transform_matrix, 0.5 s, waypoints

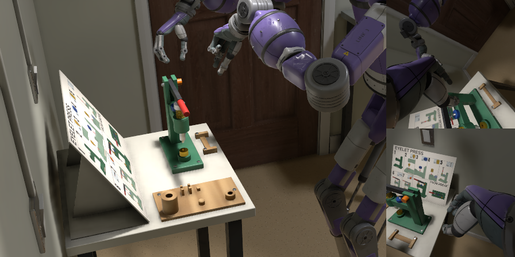R 527 -252 218, 0 44 -90, 100 0 0, 32, tips 15 23 124, 21 70 125, 4 70 125, -12 71 122. L 443 -54 254, 45 -2 -89, 4 100 0, 21, tips 15 -22 125, 15 -72 126, 6 -44 74, -10 -40 66. Base. Camera 832 1398 904, -18 -86 -49, -97 24 -7
right matrix: -0.003 1.000 0.001 0.527 0.900 0.002 0.437 -0.252 0.437 0.002 -0.900 0.218; gripper: 0.032; thumb: 0.015 0.023 0.124; index: 0.021 0.070 0.125; middle: 0.004 0.070 0.125; ring: -0.012 0.071 0.122
left matrix: -0.892 0.035 0.451 0.443 0.030 0.999 -0.019 -0.054 -0.451 -0.003 -0.892 0.254; gripper: 0.021; thumb: 0.015 -0.022 0.125; index: 0.015 -0.072 0.126; middle: 0.006 -0.044 0.074; ring: -0.010 -0.040 0.066
base: 0.000 0.000 0.000

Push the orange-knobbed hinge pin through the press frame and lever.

done
